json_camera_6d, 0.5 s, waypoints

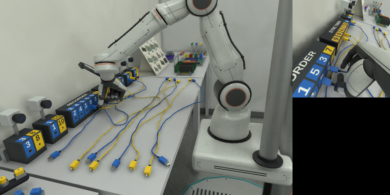R -209 39 1056, -29 86 42, 35 -31 88, 7, tips 24 46 154, 25 88 156, 9 61 99, -14 59 86, -30 56 78. Base. Camera 429, -8 -93 -36
{"arm": {"position": [-0.209, 0.039, 1.056], "rotation": [-0.891, -0.403, 0.208, 0.347, -0.312, 0.884], "gripper": 0.007, "thumb": [0.024, 0.046, 0.154], "index": [0.025, 0.088, 0.156], "middle": [0.009, 0.061, 0.099], "ring": [-0.014, 0.059, 0.086], "little": [-0.030, 0.056, 0.078]}, "base": [0.000, 0.000, 0.000]}

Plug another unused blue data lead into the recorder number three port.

{"arm": {"position": [-0.209, 0.039, 1.056], "rotation": [-0.892, -0.401, 0.209, 0.348, -0.313, 0.884], "gripper": 0.000, "thumb": [0.024, 0.051, 0.155], "index": [0.025, 0.081, 0.157], "middle": [0.009, 0.062, 0.105], "ring": [-0.014, 0.057, 0.094], "little": [-0.029, 0.056, 0.085]}, "base": [0.000, 0.000, 0.000]}
